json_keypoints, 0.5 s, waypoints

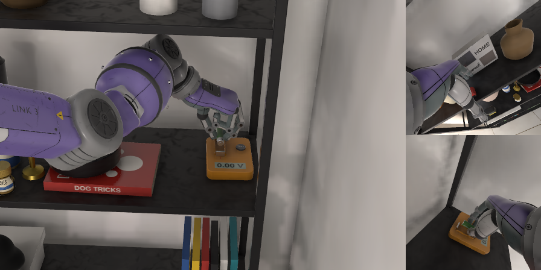R 581 -569 59, 14 -10 -98, 4 -99 11, 9, tips 15 33 124, 23 57 125, 6 57 125, -10 42 56. L 415 -65 405, 0 0 -100, -100 0 0, 96, tips 15 12 123, 21 -106 124, 4 -106 125, -13 -107 122. Camera -465 -531 707, 85 0 -53, 2 -100 3
{"right": {"points": [563.4, -556.6, 177.6, 580.0, -554.4, 57.8, 581.2, -583.2, 61.0], "thumb": [14.8, 32.9, 124.4], "index": [23.4, 57.0, 125.5], "middle": [6.3, 56.8, 125.1], "ring": [-10.1, 42.0, 56.0]}, "left": {"points": [415.2, -64.8, 525.3, 357.2, -64.9, 405.3, 473.2, -64.7, 405.3], "thumb": [15.1, 12.0, 123.1], "index": [21.1, -105.7, 124.2], "middle": [4.0, -106.2, 125.3], "ring": [-12.5, -106.8, 121.6]}}

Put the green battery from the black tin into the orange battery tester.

{"right": {"points": [566.5, -556.3, 169.7, 584.2, -559.8, 50.6, 585.0, -579.6, 53.0], "thumb": [16.0, 44.5, 121.2], "index": [23.4, 52.0, 123.5], "middle": [5.7, 52.0, 123.0], "ring": [-10.1, 43.0, 56.0]}, "left": {"points": [415.0, -64.7, 525.3, 357.0, -64.8, 405.4, 473.0, -64.7, 405.3]}}
